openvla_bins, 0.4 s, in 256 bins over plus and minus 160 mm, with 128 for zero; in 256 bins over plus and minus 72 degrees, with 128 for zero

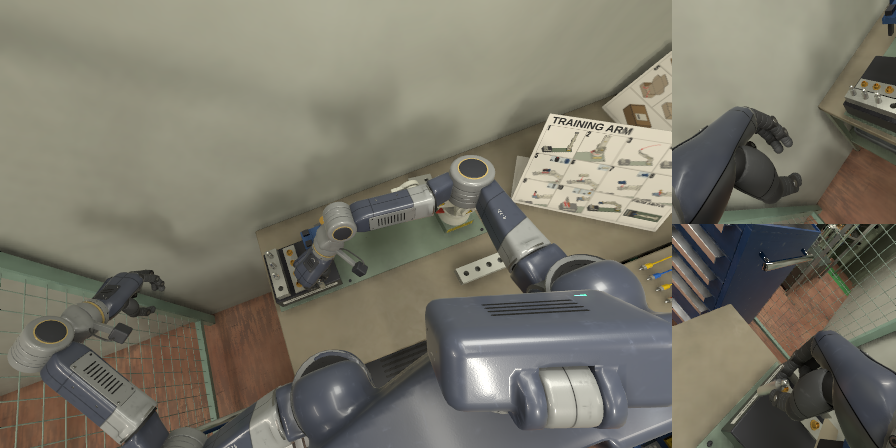R -46 155 880, 13 39 91, -78 61 -15, 4, tips 15 32 124, 17 57 126, 6 45 63, -10 43 56, -22 42 51. L -419 170 756, 12 39 91, -9 92 -39, 34, tips 15 -22 124, 24 -71 125, 6 -71 125, -10 -40 66, -21 -39 60. Base. Camera 1065, -13 -39 -91

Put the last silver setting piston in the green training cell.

55 135 145 127 130 131 0 128 128 128 128 128 128 128 128 128 128 128 128 128 128 128 128 128 128 128 128 128 90 128 128 128 128 128 128 128 128 128 128 128 128 128 128 128 128 128 128
